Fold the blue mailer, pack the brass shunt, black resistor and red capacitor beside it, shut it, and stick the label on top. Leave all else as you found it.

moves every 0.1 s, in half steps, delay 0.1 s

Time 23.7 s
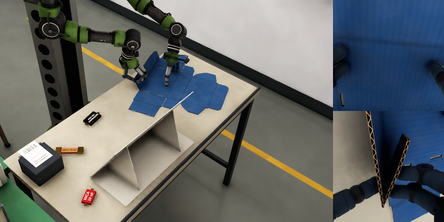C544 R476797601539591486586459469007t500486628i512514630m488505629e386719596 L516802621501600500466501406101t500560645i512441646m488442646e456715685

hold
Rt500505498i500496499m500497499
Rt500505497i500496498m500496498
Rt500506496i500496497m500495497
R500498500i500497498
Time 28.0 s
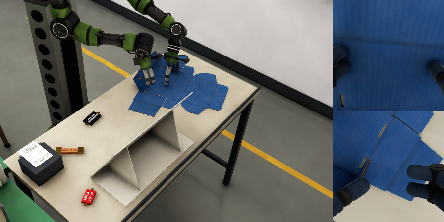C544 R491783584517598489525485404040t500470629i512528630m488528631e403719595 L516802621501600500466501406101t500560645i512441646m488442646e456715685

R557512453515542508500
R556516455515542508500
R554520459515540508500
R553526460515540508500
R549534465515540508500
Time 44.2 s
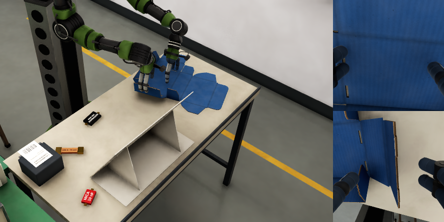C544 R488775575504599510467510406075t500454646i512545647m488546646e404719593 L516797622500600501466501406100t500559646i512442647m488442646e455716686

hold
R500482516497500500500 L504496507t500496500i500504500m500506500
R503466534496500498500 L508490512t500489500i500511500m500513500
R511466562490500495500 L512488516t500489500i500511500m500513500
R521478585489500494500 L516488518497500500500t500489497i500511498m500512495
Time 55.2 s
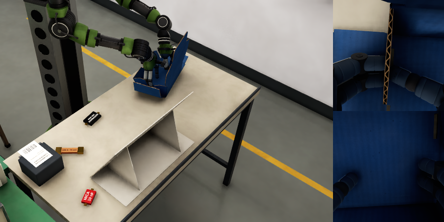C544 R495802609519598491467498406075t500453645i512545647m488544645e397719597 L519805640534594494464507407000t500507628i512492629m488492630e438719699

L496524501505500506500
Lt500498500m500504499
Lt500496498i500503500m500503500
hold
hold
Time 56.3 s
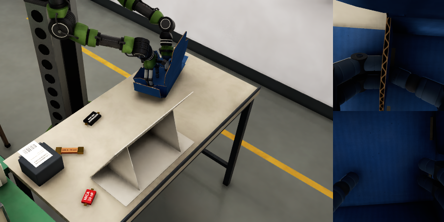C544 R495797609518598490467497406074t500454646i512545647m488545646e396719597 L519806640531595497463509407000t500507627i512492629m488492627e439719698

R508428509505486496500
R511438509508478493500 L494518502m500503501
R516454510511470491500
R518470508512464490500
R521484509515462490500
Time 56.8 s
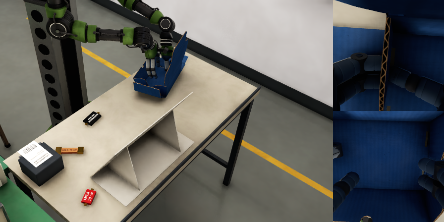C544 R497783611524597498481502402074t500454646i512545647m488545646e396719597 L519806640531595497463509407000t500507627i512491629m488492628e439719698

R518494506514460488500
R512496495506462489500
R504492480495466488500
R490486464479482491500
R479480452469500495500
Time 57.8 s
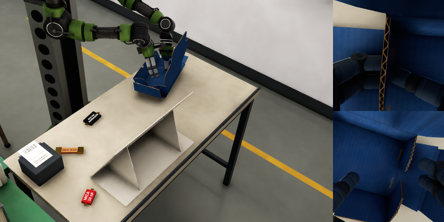C544 R494776598532593480498479402074t500454646i512545647m488545646e389719597 L519806640531595497463509407000t500507627i512491629m488492628e439719698

R453490433463514497500
R446500431472498495500
R445512434483482493500
R450522445496468495500
R459526459506462498500
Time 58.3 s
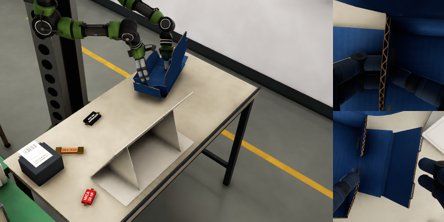C544 R483776584535585461497460409074t500454646i512545647m488545646e377717600 L519806640531595497463509407000t500507627i512491629m488492628e439719698

R470528471511460498500
R473528478514460498500
R479526481517460498500
R481526484517458498500
R483528486517458498500
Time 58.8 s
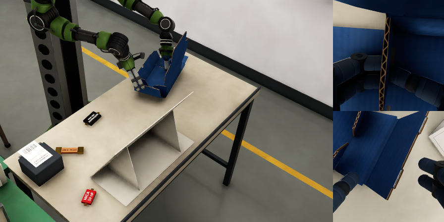C544 R477782578546587482524469408074t500454646i512545647m488545646e378717605 L519806640531595497463509407000t500507627i512491629m488492628e439719698

R482530489517458498500
R484530490517460498500
R485530492518460500500
R486532493516460500500
R487534498516458500500
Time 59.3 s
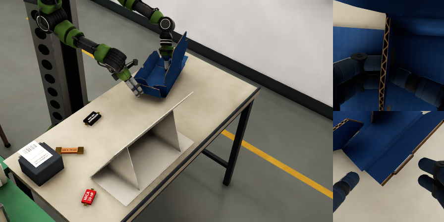C544 R473788576548587510552480417074t500454646i512545647m488545646e387718603 L519806640531595497463509407000t500507627i512491629m488492628e439719698

R491538505516458500500
R495540512514462498500
R500538521511470498500
R504532529507480499500
R507516533505488493500
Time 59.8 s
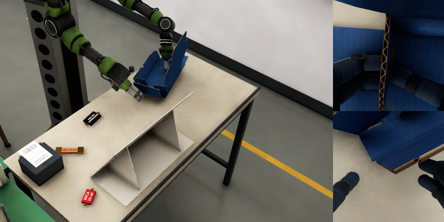C544 R471797579544584532573487433074t500454646i512545647m488545646e395719598 L519806640531595497463509407000t500507627i512491629m488492628e439719698

R509502535504494483500
R509492538506498474500
R510486542507500465500
R511482546507502468500
R511482546503504476500
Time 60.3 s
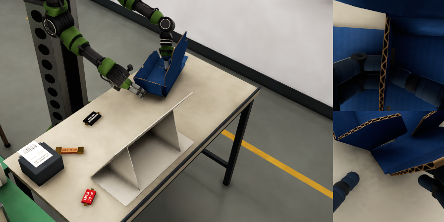C544 R474796587556574537573478435075t500454646i512546647m488545646e389719602 L519806640531595497463509407000t500507627i512491629m488492628e439719698

R514482544501504486500
R513486539
R511490528
hold
hold
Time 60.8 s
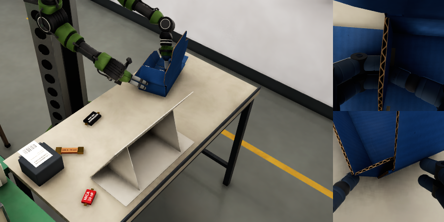C544 R476793595562569536569472433075t500454646i512546647m488545646e384718604 L519806640531595497463509407000t500507627i512491629m488492628e439719698

hold
R510490502503498497500t500504496i500495497m500494494
R515480503506498495500t500512486i500488487m500487485
R518476506506496492500t500512485i500486485m500488486
R516478510505496490500t500508496i500492496m500497499
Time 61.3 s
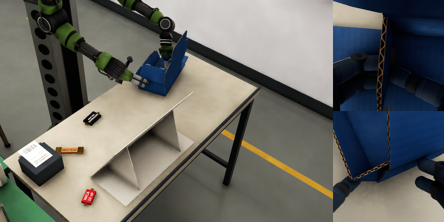C544 R478791596564567538569473433057t500462637i512537639m488534636e385718603 L519806640531595497463509407000t500507627i512491629m488492628e439719698

R516484515501496492500t500509506i500496507m500497507
R515494521498496494500t500516504i500490507m500490505
R514508519486498499500t500520498i500486502m500485500
R513518518476500505500t500514494i500486496m500489495
R509524513469500513500t500504496i500492496m500496496
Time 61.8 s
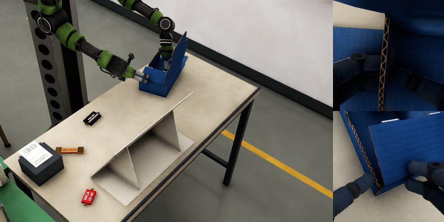C544 R481788598566565537569467436031t500479637i512529641m488525638e384718603 L519806640531595497463509407000t500506627i512491630m488491628e439719698

R505530509470498520500t500511485i500484485m500485488
R504538505468494525500t500507489i500488488m500486491 L494518502
R501544502466492524500t500503493i500494492m500488494
R499546498464490520500t500499499i500501499m500490498
R496550498466490513500t500498501i500501501m500491500
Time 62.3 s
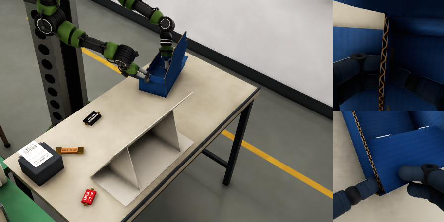C544 R482791599557580520575460447026t500481627i512520628m488528628e384718600 L519806640531595497463509407000t500506627i512491630m488491628e439719698

R496550498471488506500t500499501
R496546495476488502500t500499501i500501502
R503530497t500496501i500504502m500496503
R503510497t500498501i500501502m500496502
R503508500500498503500m500497502
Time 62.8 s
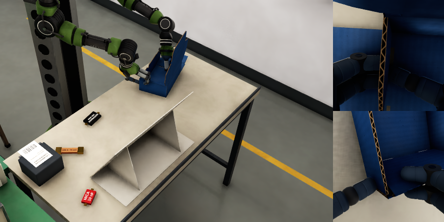C544 R482796598555583508579452461029t500477628i512522628m488524628e384718599 L519806640531595497463509407000t500506627i512491630m488491628e439719698

R503508500t500494501i500506503m500504502
Rt500492501i500511503m500509502
Ri500512503m500509502
Ri500511503m500508502
Ri500509503m500506502
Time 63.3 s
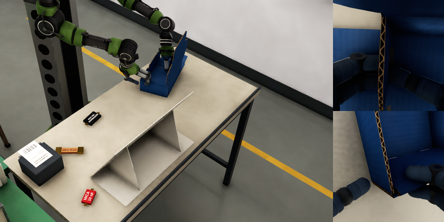C544 R482796598554584508579453461043t500469629i512529629m488531629e384718599 L519806640531595497463509407000t500506627i512490630m488491628e439719698

R501500502500500500500i500507503m500504502 L500500500500500500500
Ri500506503m500502502
Ri500504503m500500502
R500500500m500498501 L500504500
Ri500501501m500497500 Lt500497498
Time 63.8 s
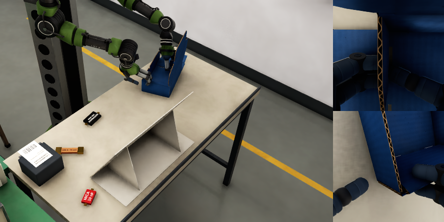C544 R482796598554584508579453461049t500469629i512534631m488535632e384718599 L520805641531595497463509407000t500507628i512490631m488491629e439719698

Ri500501501m500496500 Li500506498m500504499
R501504502i500500501m500496499 L496512501t500492495i500509496m500508497
R503508503m500495499 L493522501500500503500t500487490i500514493m500512494
R503510503501498502500i500500501m500495499 L491526502t500485488i500515491m500513493
Ri500500501m500494499 Lt500486489m500513494
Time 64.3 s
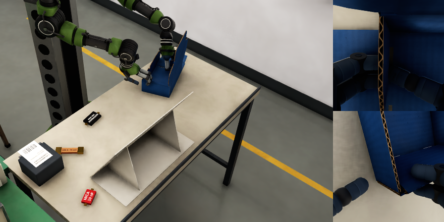C544 R482796598554584508579452461048t500469629i512533631m488534631e384718599 L520806641532595497464509407000t500506627i512491630m488492628e439719698

L490524501
Ri500499501m500493499
hold
Ri500499501m500493499
Rm500492499 L491518502
Ri500499501 L493510501498500501500
Rm500492499 L494506500500500500500
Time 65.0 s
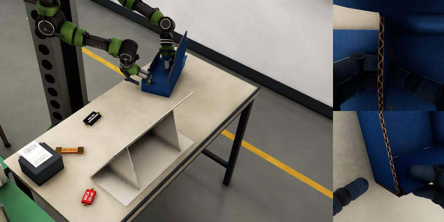C544 R483796598555583508579452461046t500469629i512531630m488532630e384718599 L520806641532595497464509407000t500505626i512491630m488492628e439719698

Rm500492499
Rm500492499
Ri500500502
Rm500492499
Lt500488491i500513493m500512495
Rm500492499 Lt500494496i500506497m500506498
Lt500501500i500500501m500501500
Rm500492499 Lt500502500i500499500m500499500
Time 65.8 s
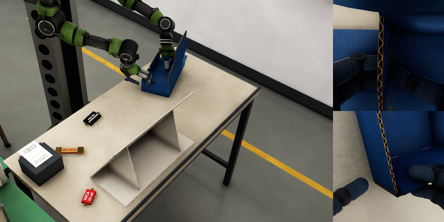C544 R483796598555583508579452461045t500469629i512530630m488531630e384718599 L520806641532595497464509407000t500506627i512490630m488491628e439719698

Ri500501502 L496508501t500503500i500497500m500497500
Rm500492499 Lt500503500i500496500m500496501
Lt500512501i500490500m500489502
Ri500502502 Lt500520502i500486500m500481503
R497510503i500502503 Lt500523503i500490500m500478503
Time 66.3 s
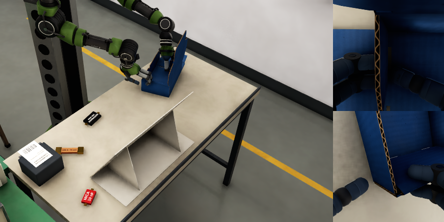C544 R483796598555583508579452462044t500469629i512529630m488531630e384718599 L519806641532595497464509407017t500516626i512480630m488483628e439719698

Ri500503503m500492500 Lt500521503m500481503
L498506501t500517503m500486502
L497490503t500514504m500490501
L495466504t500501504m500504501
Ri500503502 L495434504t500496502m500509500
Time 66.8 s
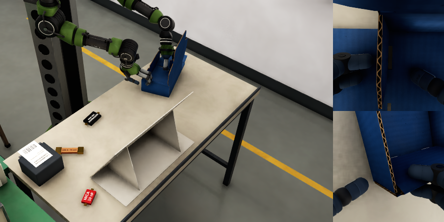C544 R483796598555583508579452462044t500469629i512529631m488531631e384718599 L519803641531595497464509407049t500535629i512475631m488463631e437719699

Ri500504502m500492499 L493410504
L493412498498500501500t500495500
L492432491496500501500t500497499i500501500
L491454474487498503500t500492496i500505498m500505498
Ri500504502m500492498 L482468455478496505500t500499500i500499500m500503500
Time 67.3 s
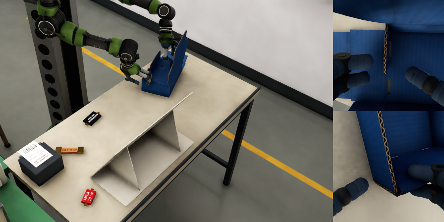C544 R483796598555583508579452462044t500469629i512530631m488531631e384718599 L517787640531595494464506407034t500526628i512476630m488473630e433719701

L476474436467494507500
Ri500505502 L470476423461494510500i500497501
L467476415458492510500
L467476412458492510500
Ri500505502 L472484421461494507500
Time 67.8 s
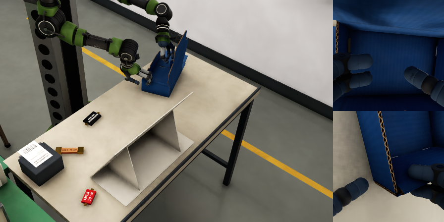C544 R483796598555583508579452462045t500469629i512530631m488531631e384718599 L511781622525592470470478407035t500526629i512475631m488475631e431719703

Rm500491498 L479496433467496507500
L492520448476496505500
Ri500505502 L506546461484498503500
L509546477
Ri500506502 L506530489
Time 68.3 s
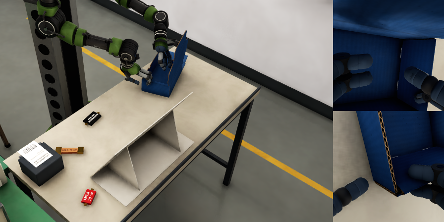C544 R483796598555583508579452462045t500469629i512530630m488531630e384718599 L509786611523586455473461412035t500526629i512475631m488475631e435719700

hold
hold
hold
L500508503t500506500i500494500m500494500
L500518506500502500500t500514510i500486510m500486510
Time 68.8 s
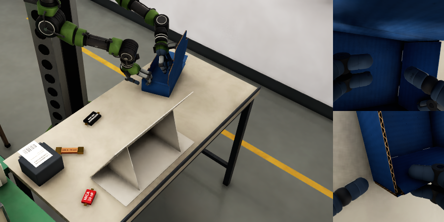C544 R483796598555583508579452462045t500469629i512530630m488531630e384718599 L510788610523586454473461412037t500528630i512473631m488474631e436719699

L500526506t500519516i500479516m500478516
L500526503t500522513i500475513m500475513
Ri500507503 L500526500t500524506i500479506m500479506
L500528500t500523502i500483502m500483502
L499532498502500499500i500486500m500486500
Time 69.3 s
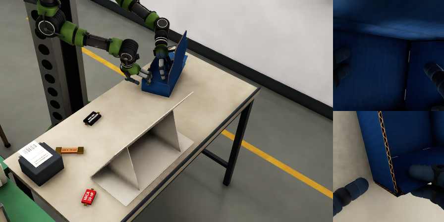C544 R483796598555583508579452462045t500469629i512530630m488531630e384718599 L510794611523586454472461412105t500562646i512440647m488440647e438719698

Rm500490498 L499532498504500499500
Rm500490498 L495532497513500497500m500493500
L493536495519500494500m500492499
L493538492522502495500m500490499
L492540491522502495500t500502499m500487498
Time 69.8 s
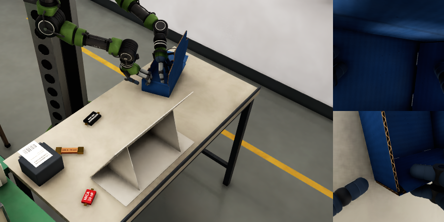C544 R482797598554584508579452462046t500469629i512532632m488531631e385718599 L510796610527590465471473408114t500566647i512432647m488440648e439719697

L492540491522502495500t500505498m500485497
Ri500504501 L492540494520502496500t500507498m500483496
Ri500503500 Lt500509497m500481495
Ri500503500 Lt500510497m500480495
Ri500503500m500492499 Lt500511496m500479494
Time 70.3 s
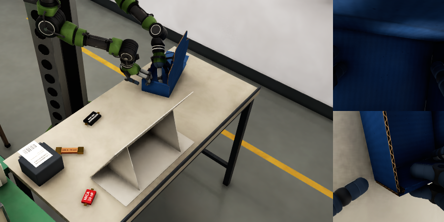C544 R483797598554584508580452463045t500469629i512532632m488529630e385718599 L510798608531593478470488405112t500564647i512432647m488439648e441719694

Ri500503499 Lt500512496m500477493
Rm500493500 Lt500513496m500476493
Ri500503499 Lt500514496m500475492
Ri500503499 Lt500514495m500477491
R497504500i500503499m500494501 L494522502495500504500t500514495
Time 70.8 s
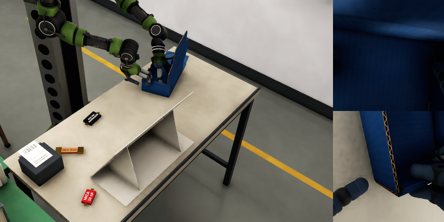C544 R483797598554584508580452463044t500469629i512531631m488529629e385718599 L510800609531593478470488405125t500568646i512432647m488420643e441719694

R497494503513508502500 L493518501m500494497
R497480508522514504500m500496502 Lt500512495m500502501
R501470510529522506500m500497502 Lt500501500i500502501m500511507
R506464510534528505500m500499501 Lt500493502i500506502m500518509
R512466505538534504500 Lt500488503i500509503m500523510
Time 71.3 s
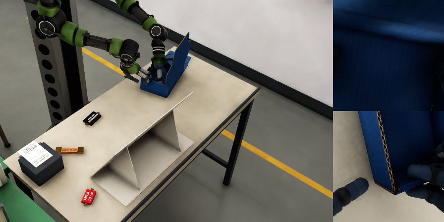C544 R482794599551585512578461450041t500469629i512528631m488525630e385718599 L511800608532593480469490406126t500566647i512434647m488413640e442719693

R516472500541538504500i500506499m500502501 Lt500488502i500510502m500525510
R516480497544540505500m500503501 Lt500496500i500506501m500524509
R515488495545544503500i500507499m500505501 Lt500513497i500491498m500517506
R509494495543538500500i500510500m500506503 L481526506488496508500i500489497m500520506
R507492496527524498500i500511500 Lt500518495m500520505
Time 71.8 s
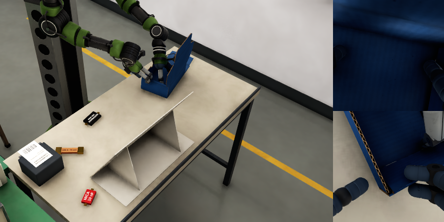C544 R485790599550584520565479427045t500469629i512531630m488530631e388719599 L511801609532593481468491406120t500564648i512434648m488418642e442719693

Ri500502501 Lt500512496m500523507
Ri500497501 Lt500510496m500525507
Lm500526508
Ri500497500 Lm500528508
Lm500530508
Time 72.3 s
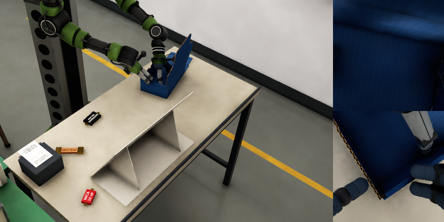C544 R485790599552583522561483422046t500469629i512532631m488531631e388719600 L511800609532593481469491405126t500572645i512431646m488421642e442718693

Lm500532508
R497500503500506500500m500499500 Lt500503499m500533509
R494498502500514500500 Lm500535509
R495498507500514500500m500498499 Lt500502500m500536509
R499500511 Lt500501500m500537508
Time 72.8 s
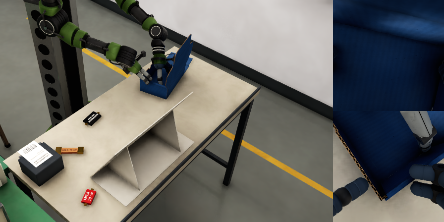C544 R484789599553583519556483419046t500469629i512531631m488533632e385718601 L510800609532593481469491405126t500574644i512431646m488425644e442718693

R503506510495494494500 Lt500499500m500537507
R502512506491482489500m500496499 Lm500537507
R501516502487474485500m500494499 Lt500498500m500538507
R498518501487470485500m500494500 Lm500539507
R498520501487468485500m500494501 Lt500499501m500540507
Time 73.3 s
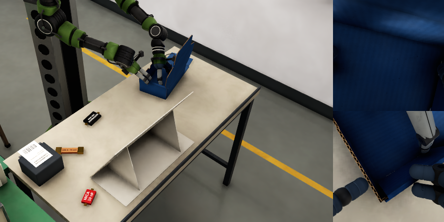C544 R484790599558579519562473426046t500469629i512531631m488533628e384718601 L510800609532593481469492405126t500571645i512431646m488426645e442718693

R498522501485468486500m500494502 Lm500541506
R498528501482472497500m500494503 Lt500499500m500542506
R498536501474478509500m500494504 Lt500499500m500542506
R500542503469484516500m500494506 Lm500542505
R500546503466486516500 Lm500540504
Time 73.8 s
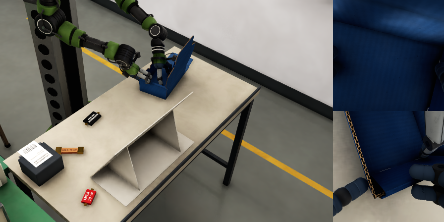C544 R484792598557581515572460444046t500469629i512531631m488532625e385718600 L510799609533593481469492405120t500569646i512431646m488434648e442718693

R500546503469486510500m500493509 Lt500501500
R501546502476486505500m500492510 Lm500535504
R500538500487488503500m500491511
R502532499m500491512 Lm500534503
R502530499502494509500m500490513 Lt500502499
